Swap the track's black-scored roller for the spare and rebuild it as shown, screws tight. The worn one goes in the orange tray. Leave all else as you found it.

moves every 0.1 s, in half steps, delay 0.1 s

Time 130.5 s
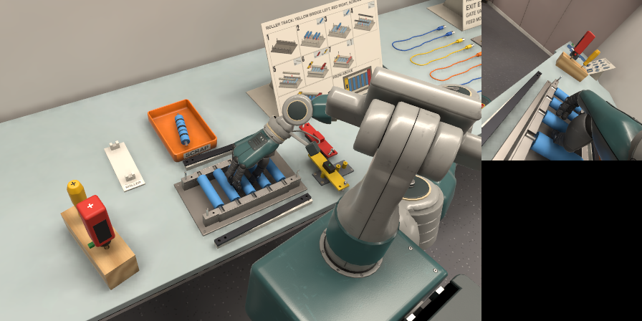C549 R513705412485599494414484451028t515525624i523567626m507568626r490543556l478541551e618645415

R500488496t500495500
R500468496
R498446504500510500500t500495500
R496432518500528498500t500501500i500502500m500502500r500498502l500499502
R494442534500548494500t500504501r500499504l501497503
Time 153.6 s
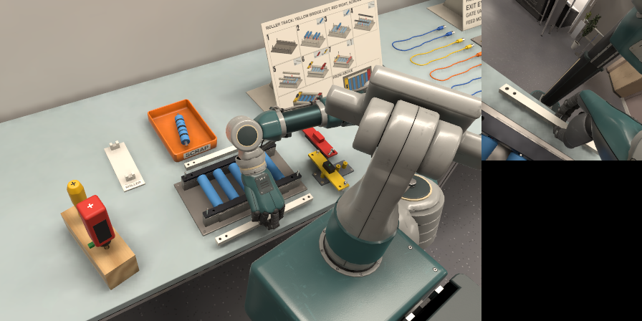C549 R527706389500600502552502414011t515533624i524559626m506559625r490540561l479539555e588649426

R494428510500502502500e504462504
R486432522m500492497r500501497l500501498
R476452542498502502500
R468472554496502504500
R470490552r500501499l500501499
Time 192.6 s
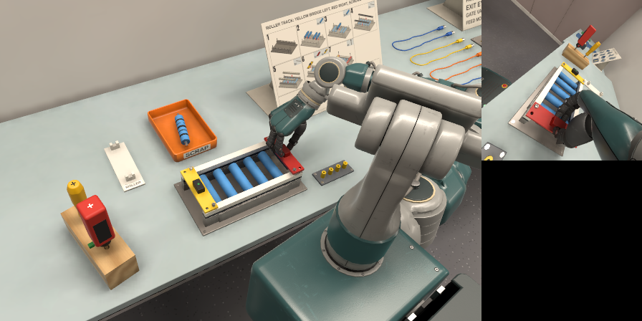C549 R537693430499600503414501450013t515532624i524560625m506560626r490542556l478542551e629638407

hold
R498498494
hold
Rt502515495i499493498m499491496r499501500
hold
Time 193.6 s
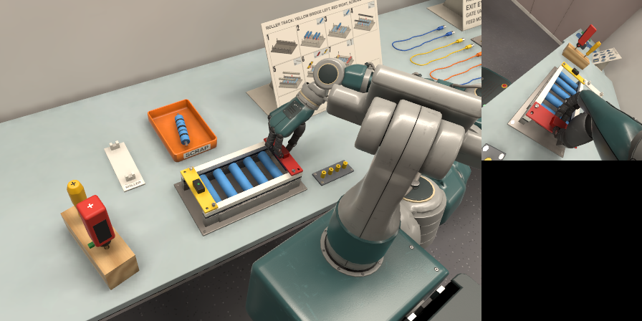C549 R537694429499600503414501450013t516532624i524560625m506560626r489543556l478542551e629638407

R500502498
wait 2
Rt501513496i499496499m500492496
Rt500501500i500508502m500500499r500499502l500499501
Rt500485502i500524503m500517502r500493523l503494512
Rt499467501i500537500m500532502r498515556l503499539
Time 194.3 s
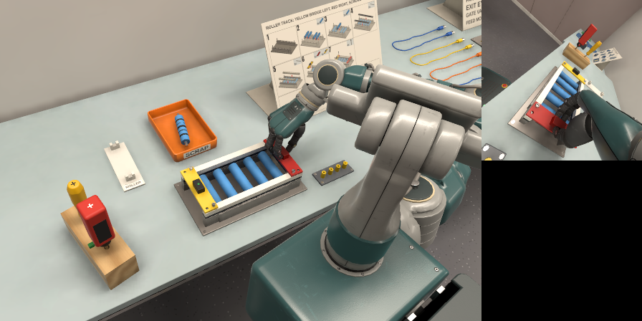C549 R537695429499600503414501450024t515529625i524570628m506565626r490539562l479539554e629638407

Rt500462499i498530498m498536501r497555561l498530554
Rt500473497i497520496r498569537l488561539
Rt500485497i498510497m498514498l492561511
Rm499508498l499532496
Rr500506499l501511495
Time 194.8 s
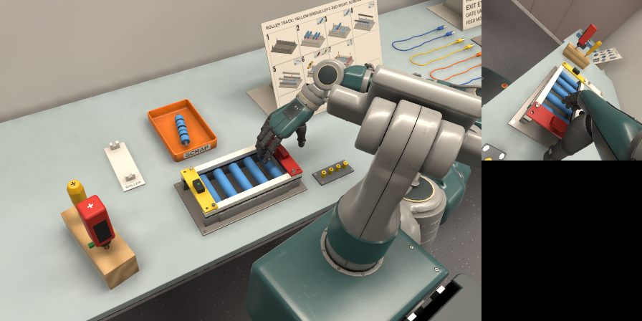C549 R537695429499600503414501450096t515489623i522605624m504604626r488605622l471599605e629638407

Rt500501500i499497501m500501499r500499500
R500480496i499496502m500501500r500497500l500502499
R498458494t500503501i500497501m500497500
R482444478504498502500
R462446456508496502500
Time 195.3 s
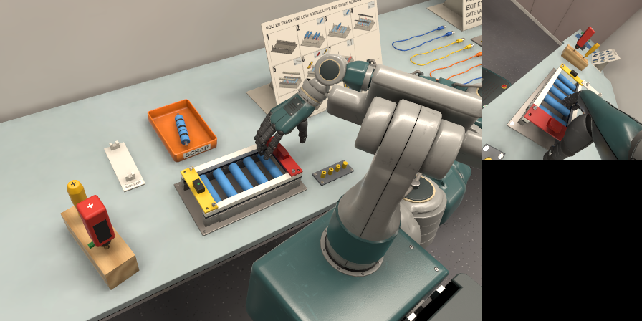C549 R536688428499600504414501449096t515491624i521601625m504603625r488603622l472602604e629637407

R438458430514494504500i500501500
R420470412518492506500
R412478400520490508500
R410480398520490508500
R410480398520492508500
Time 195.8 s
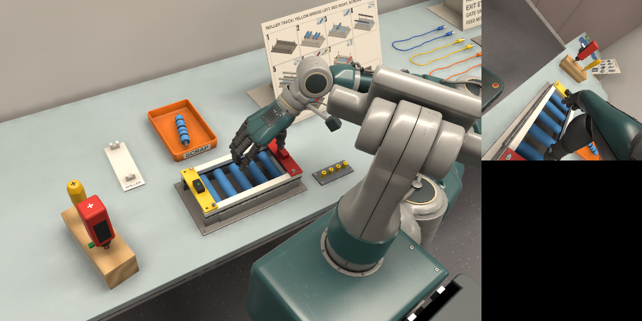C549 R515680406492597521418505444096t515492624i521602625m504603625r488603622l472602604e619638415

R410480398518492508500
R410480398518492508500
R412480398518490508500
R412482398516490506500
R410480398516490506500e346420524
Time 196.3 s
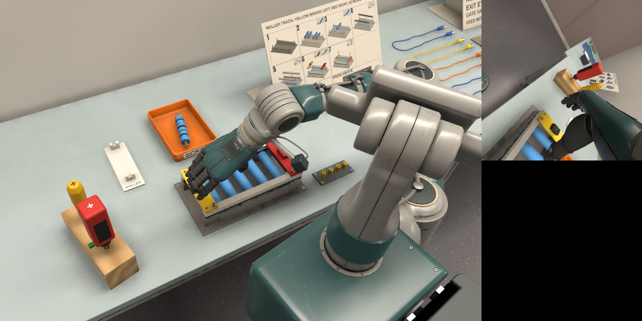C549 R495676384485593534421509439096t515492624i521602625m504603625r488603622l472602604e588638428

R410480398514492506500e340410506
R412478400514492506500
R412482398512490506500
R412480400512490506500
R410480400512490506500
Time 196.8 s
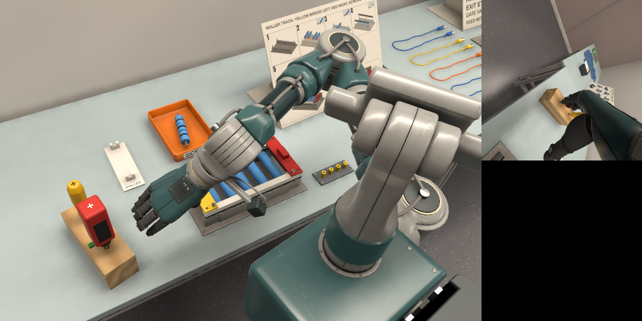C549 R472671360478588543426513434096t515492624i521602625m504603625r488603622l472602604e546622424

R410482402512490506500
R408494432518492510500e394476436
R408510470522494514500
R426518506520496516500
R452518524514498514500
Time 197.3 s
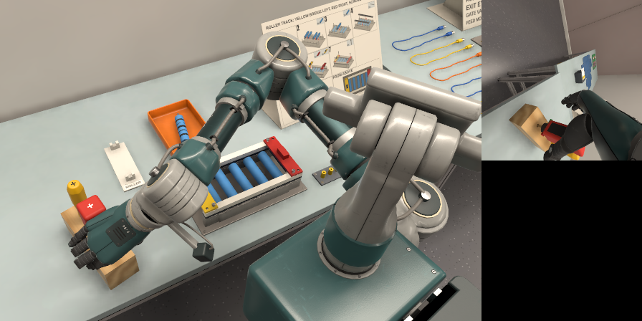C549 R449670347468578554428518432096t515492624i521602625m504603625r488603622l472602604e521618410

R480512522508498508500
R494506510
R500502500502500502500
hold
hold
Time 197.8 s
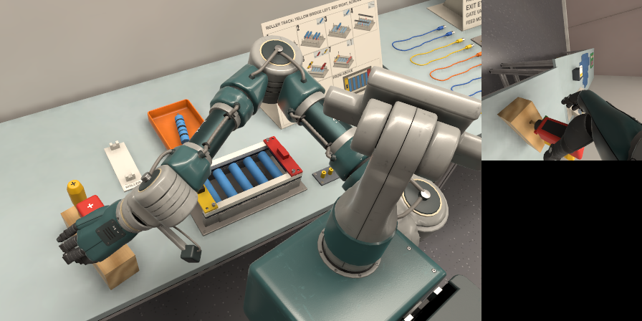C549 R446672350465574557428517433096t515492624i521602625m504603625r488603622l472602604e521619410

R498510502504502504500t500503500i500497500m500497500r500497500l500497501
R494520506510504508500t500505501i500497501m500499500
R488532508518504512500t500501500i500499500m500499500r500499500l500501500
R484540510522506516500t500504501i500498500m500499500r500499500l500501500
R480546514522508518500t500511502i500494501m500497500l500500501
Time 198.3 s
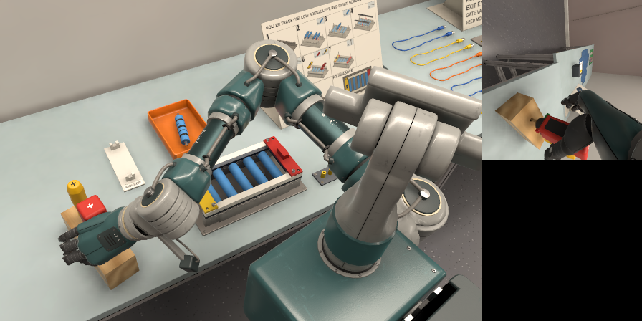C549 R444677353461565565425518437089t515495625i521597627m504601625r488600622l472601604e518622408

R480548518520508516500t500499500i500502499m500498500l501500500e478544488
R484540518514504510500i500506498l500499500e490554498
R488532518e502544506
R494516512502500502500t500498499e504524504
hold
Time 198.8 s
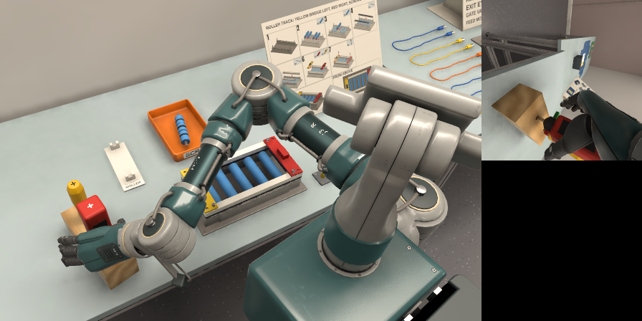C549 R440685358459556572421517441087t515495625i521595627m504599625r488600622l472599605e516632407

hold
Rt500504501i500506499m500498500r500496500l500497502
R500500498t500502500i500507498r500498500l500489504
Rt500507500i500500499m500493500r500494500l501484504
Rt500509499i500491499m500488500r500490500l501495502
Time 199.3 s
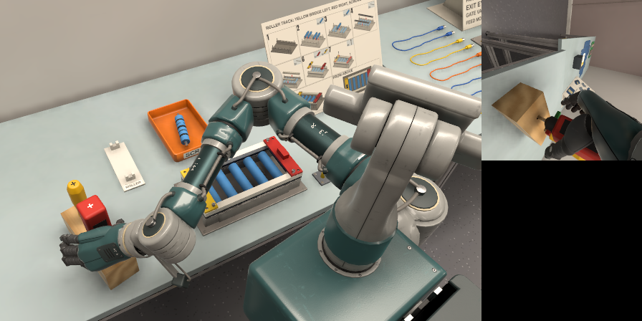C549 R440685357458556572421517441084t515499625i521600626m504596625r488596622l472588609e516632408

Rt500510500i500489500m500488500r500489500l500496501
Rt500510500i500491500m500488500r500489500l500494500
Rt500511500i500489500m500494500r500489500l500495500
Ri500490500m500495500r500495500l500496500
Rt500498500i500495500m500499500r500497500l500499500
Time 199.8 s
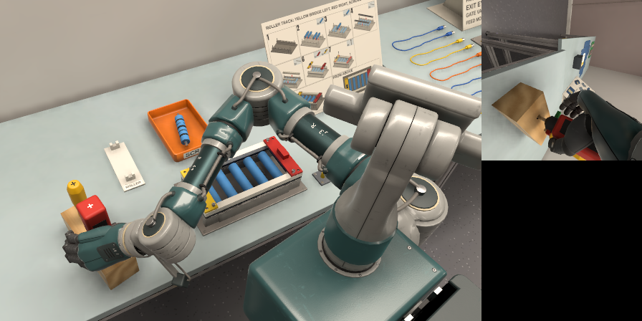C549 R440685358458556572421517441054t515512625i521581626m504580625r488579622l472582609e516632408

Rt500505500i500502500m500498500
Rt501513499i500499500m500497499
Rt501519497i500495499m500495498
Rm500496499
Rt501515498i500490499m500493500r500496500l500495500
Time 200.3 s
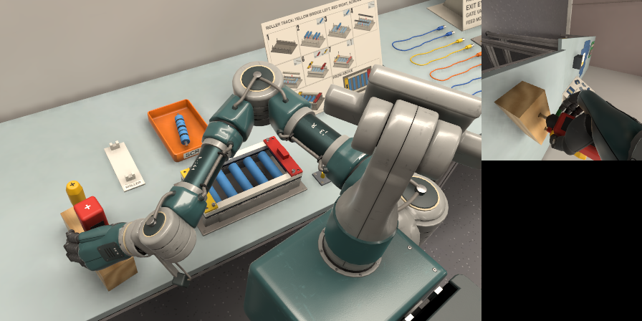C549 R440685358458556572421517441043t515519624i521581625m504575624r488578622l472581609e516632408

Rt500509498i500491499r500493500l500493500
Rt500505500i500497500r500493500l500493500
Rt500503500i500499500
Rt500502500i500501500m500497500
Rt500501500i500502500
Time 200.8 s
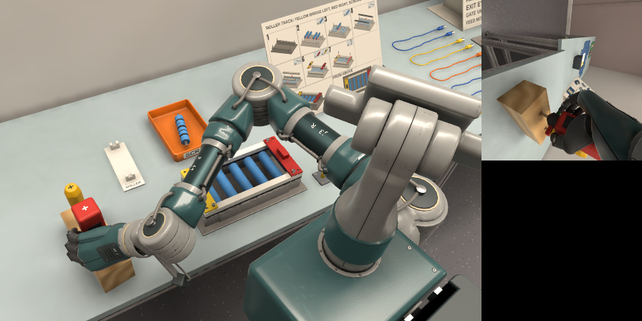C549 R440685357458556572421517441040t515520624i521576625m504573625r488571622l472573609e516632407

hold
Rt500500499
Rt500499500m500498499
R502500500
Ri500501500m500499500
hold
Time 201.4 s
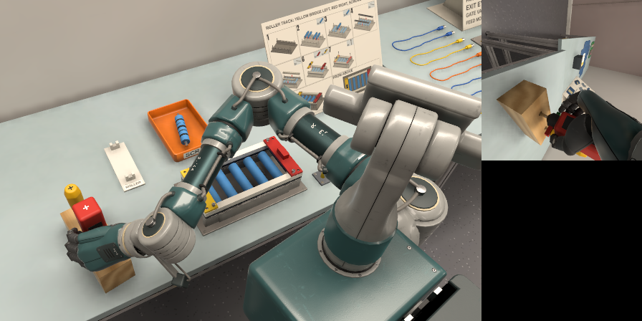C549 R440685358458556572421517441042t515517624i521578625m504572625r488571622l472573609e516632408

hold
Rt500499500i500502500m500501500r500502500l500502500
Rt500491501i500508501m500510501r499511501l500508500
Rt500483501i500515501m500514501r500522500l500521498
Rt500483500i500515500m500520500l500521497
Rt500489499i500509499m500515499r500514499
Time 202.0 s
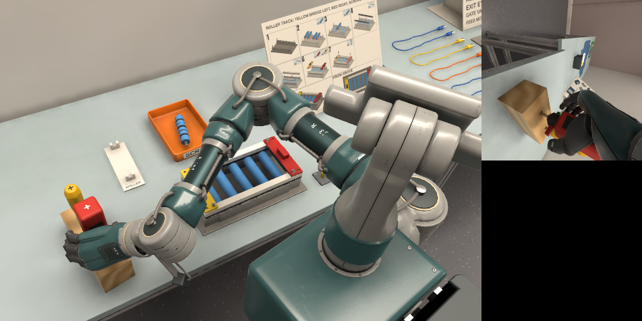C549 R440685358458556572421517441072t515503625i521593626m504587626r488590622l472592608e516632408

hold
R502494496496500500500
R504480494488500498500
R508464494478502498500
R510448492468504498500
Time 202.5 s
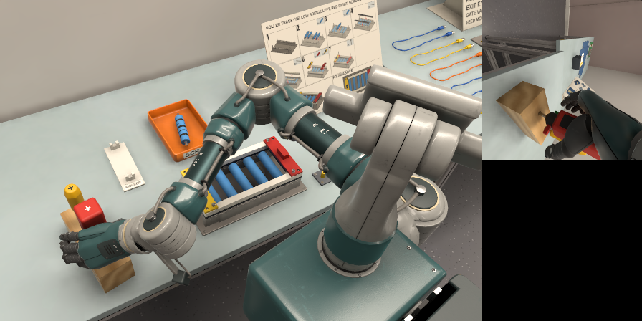C549 R441682357459561568421514440083t515498624i521596625m504596625r487596622l472597606e518631410

R510442494460504496500t500504500i500496500m500496500r500496500l500497501
R508442494458502492500t500505501i500497501m500499500
R504454498460502486500t500501500i500498500m500499500r500499500l500499500
R498470504462502480500t500502500i500498500m500499500r500499500l500500501
R494484508462502476500t500510500i500494500m500497500
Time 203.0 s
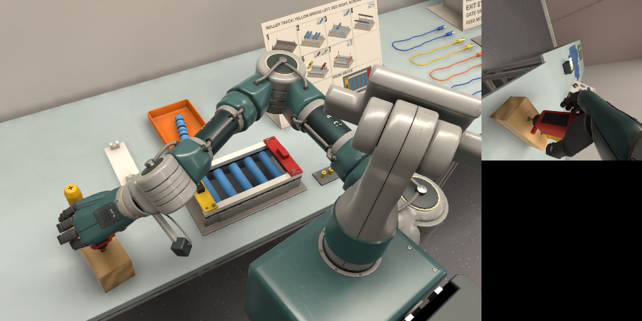C549 R443671356468584544420501440077t515501625i521592626m504594625r487593622l472594607e526630415

R492490510464502476500t500499500i501500500m501500500e516504510
R492494508464500474500t500504500i500497500m500497500r500497500l500497501
R494500506464500474500t500498500i500499500m500498500r500499500
R496510504466500474500t500501500i500499500m500499500r500498500
R496518504468500476500t500510500i500495500m500497500
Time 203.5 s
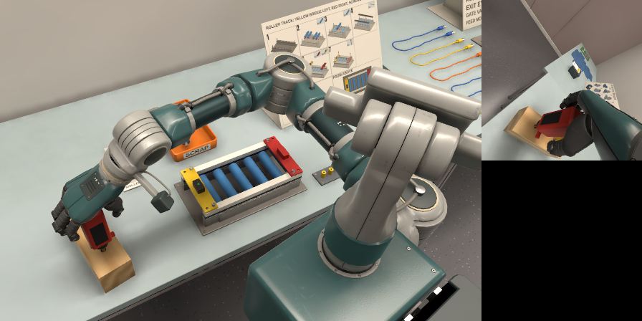C549 R442671357489598516420501440069t515505625i521589626m504591625r487591622l473589609e528634417

R496524502474500482500t501518499i500491500m500495500
R498530500482500488500t501517498i500490499m500494499r500499500
R500526498492500494500t500490500i500505500m500501500
R500514498t499484500m500502500
hold
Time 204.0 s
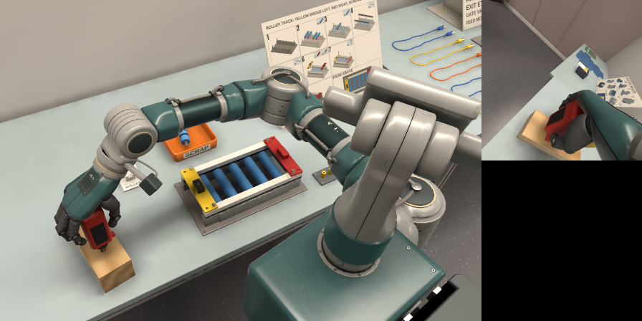C549 R442677357499600502420501440062t515510625i521587626m504588625r487589622l473589609e528640417

hold
hold
R502500500500496500500t500502500i500498500m500498500r500498500l500501500
R506498500500494500500t500506500i500499500m500499500r500494500l500497500
Rt501516500i500494500m500496500
